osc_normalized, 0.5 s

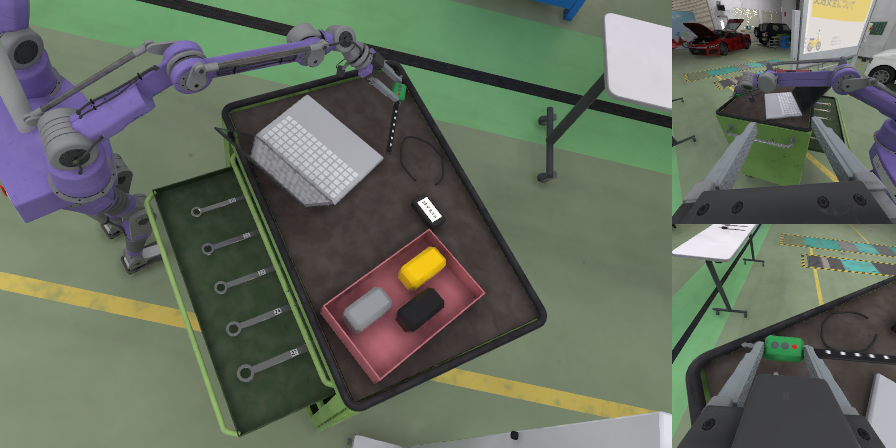R 831 -418 984, 57 -56 -60, -70 -71 0, 59. L 502 113 1222, 6 -95 -31, -99 -9 10, 80. Camera -31 -1056 2209, 34 27 -90, 81 -56 14

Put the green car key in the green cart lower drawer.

[-0.166, -0.158, 0.077, 0.027, 0.034, 0.001, -0.23, 0.000, 0.000, 0.000, 0.000, 0.000, 0.000, -1.00]
